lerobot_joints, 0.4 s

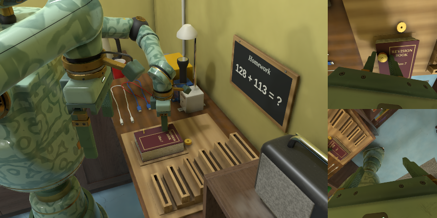R joints 145 60 -110 125 -96 119 -158, 322 -257 397, 0 0 -100, 0 -100 0, 110. L joints 75 46 -93 115 -139 96 47, 389 184 74, 0 -1 -100, 9 -100 1, 35. Torso joints 393. Base. Camera 496 -683 738, -10 82 -56, 99 9 -5
{"right_j1.pos": 145.3, "right_j2.pos": 60.0, "right_j3.pos": -109.8, "right_j4.pos": 125.2, "right_j5.pos": -96.5, "right_j6.pos": 119.4, "right_j7.pos": -157.8, "right_grip.pos": 100, "left_j1.pos": 74.9, "left_j2.pos": 45.5, "left_j3.pos": -93.3, "left_j4.pos": 114.9, "left_j5.pos": -139.0, "left_j6.pos": 95.9, "left_j7.pos": 47.5, "left_grip.pos": 32, "t1.pos": 392.8, "forward.pos": 0.0, "left.pos": 0.0, "turn_left.pos": 0.0}

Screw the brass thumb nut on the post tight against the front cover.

{"right_j1.pos": 145.4, "right_j2.pos": 60.0, "right_j3.pos": -109.8, "right_j4.pos": 125.1, "right_j5.pos": -96.5, "right_j6.pos": 119.4, "right_j7.pos": -157.8, "right_grip.pos": 100, "left_j1.pos": 67.4, "left_j2.pos": 45.4, "left_j3.pos": -84.0, "left_j4.pos": 115.2, "left_j5.pos": -145.2, "left_j6.pos": 103.2, "left_j7.pos": 97.8, "left_grip.pos": 32, "t1.pos": 392.5, "forward.pos": -0.1, "left.pos": 0.0, "turn_left.pos": 0.0}
